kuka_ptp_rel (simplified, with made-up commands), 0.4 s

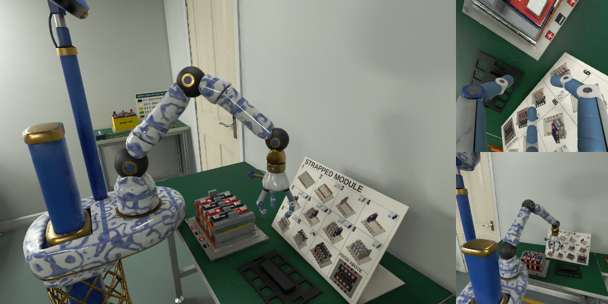R joints 14 36 -23 97 16 51 -47, 466 -254 139, -3 0 -100, 100 4 -3, 70, tips 0 -43 147, 37 22 146, -37 22 146. Torso joints 581. Base. Camera -28 -965 665, 40 85 -34, 90 -44 -6

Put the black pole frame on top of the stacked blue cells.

PTP_REL {A1 11.14, A2 6.29, A3 1.05, A4 -2.49, A5 3.04, A6 -3.59, A7 -12.40}
GRIP(71.3)
